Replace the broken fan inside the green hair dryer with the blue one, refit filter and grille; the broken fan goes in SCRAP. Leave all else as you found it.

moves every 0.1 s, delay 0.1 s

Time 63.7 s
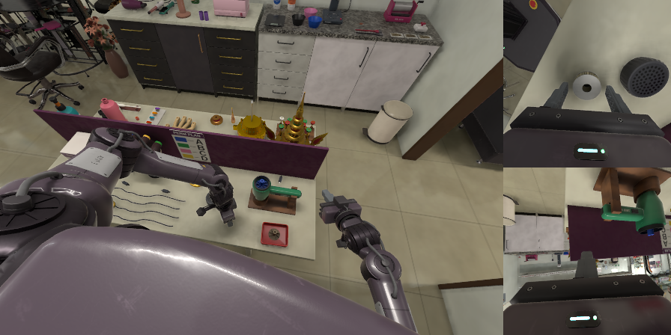C557 R560666326489550586401500487000e562623190 L470717324500600500463500593072e420591313

L500507499
hold
L500499499
L500499499500500500497
hold
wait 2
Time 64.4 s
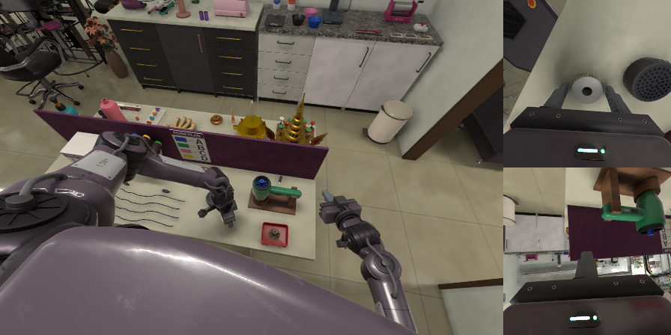C557 R560666326489550586401500487000e562623190 L470720324500600500463500593072e422593312

hold
L500500499500500500497
hold
L500499499500500500497
hold
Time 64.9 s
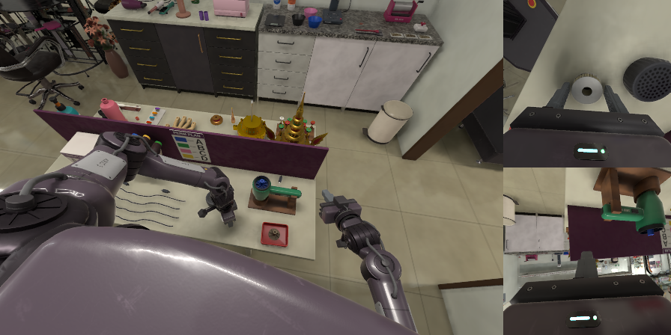C557 R560666326489550586401500487000e562623190 L470720324500600500463500593063e423593312

L500499499500500500497
hold
L500499499500500500497
hold
L500499499501500500497
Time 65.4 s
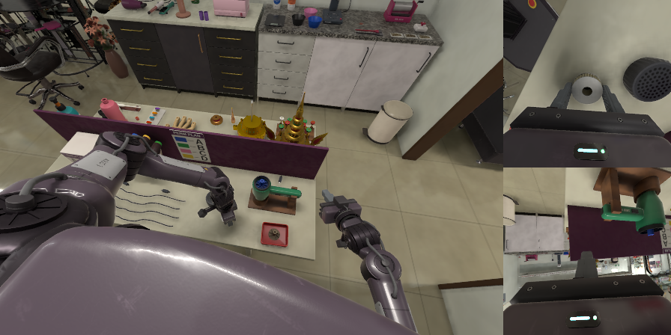C557 R560666326489550586401500487000e562623190 L470720324500600499463501593057e423593312

hold
hold
hold
hold
L500488499
L500474499
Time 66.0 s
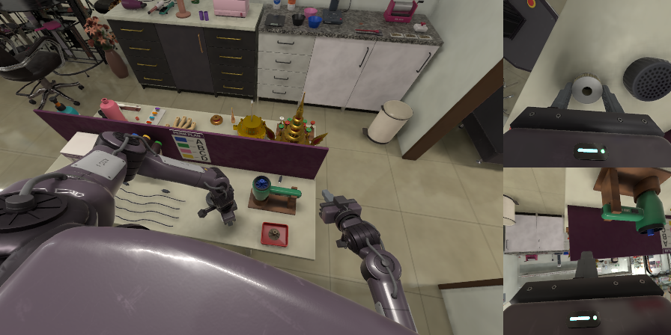C557 R560666326489550586401500487000e562623190 L470720324500600500463500593055e422593312

L500461500500500500500e485478507
L500453499e483474507
L501449500e482475504
L502448500e484476503
L506448503
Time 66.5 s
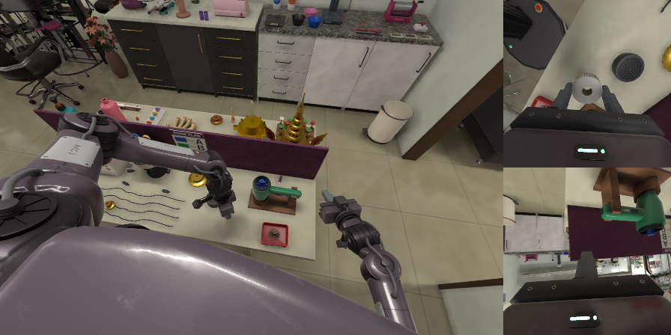C557 R560666326489550586401500487000e562623190 L470699324500600500463500593055e413581315

L511450506
L520456512
L529463517
L537475522
L542486525e541499517
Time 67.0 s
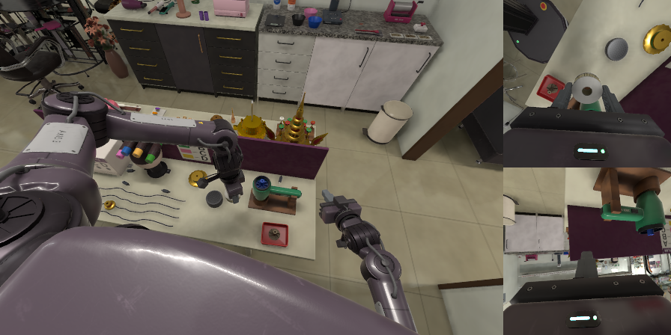C557 R560666327489550586401500487000e562623190 L481673330500600500463500593055e413572319

L544494526e546501515
L543498526e548501512
L537501522
L529504517
L517510510
